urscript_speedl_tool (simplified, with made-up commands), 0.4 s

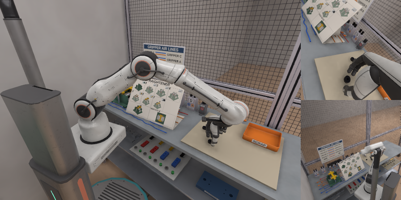R 337 593 669, -1 100 0, 14 0 99, 47, tips 21 31 177, 34 99 178, 9 100 178, -14 57 94, -30 56 85. Base. Camera 640, -1 45 89, 100 2 0

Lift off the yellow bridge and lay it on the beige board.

speedl(in_tool([0.100, 0.044, -0.138, 0.00, -0.01, 0.41]), a=5)
rq_move(172)
set_thumb([0.000, 0.003, 0.000])
set_index([0.000, 0.000, 0.000])
set_middle([0.000, 0.000, 0.000])
set_ring([0.000, 0.000, 0.000])
set_little([0.000, 0.000, 0.000])
set_base([0.000, 0.000, 0.000])
